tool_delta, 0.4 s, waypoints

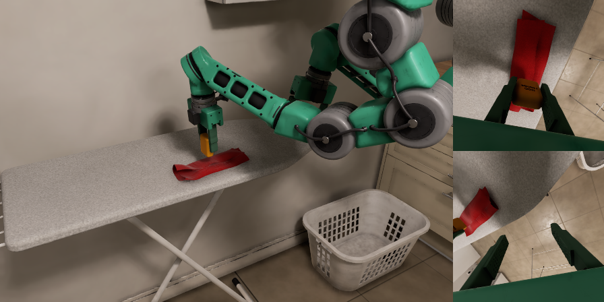R 208 449 990, -24 97 -1, 94 24 24, 84. L -50 501 969, 7 99 11, 54 5 -84, 43. Base. Camera 1453, 0 47 88, 100 0 0

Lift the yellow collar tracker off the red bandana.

R500500500 L334490484494499499490 B500500500
